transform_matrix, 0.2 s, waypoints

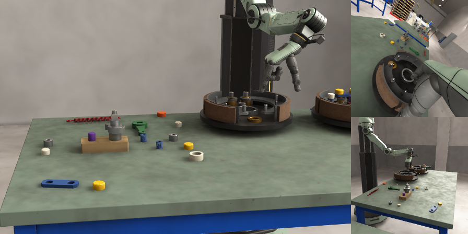R 511 476 948, 1 2 -100, 69 -72 -1, 78, tips 19 -11 148, 19 120 150, 8 53 90, -13 49 80. Base. Camera 2259 1298 1349, -78 -57 -26, -59 81 0
matrix: 0.721 0.693 0.009 0.511 0.693 -0.721 0.021 0.476 0.022 -0.009 -1.000 0.948; gripper: 0.078; thumb: 0.019 -0.011 0.148; index: 0.019 0.120 0.150; middle: 0.008 0.053 0.090; ring: -0.013 0.049 0.080
base: 0.000 0.000 0.000

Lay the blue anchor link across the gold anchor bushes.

matrix: 0.690 0.724 0.008 0.535 0.724 -0.690 0.021 0.451 0.021 -0.009 -1.000 0.959; gripper: 0.066; thumb: 0.019 -0.001 0.149; index: 0.019 0.113 0.150; middle: 0.008 0.053 0.089; ring: -0.013 0.049 0.079
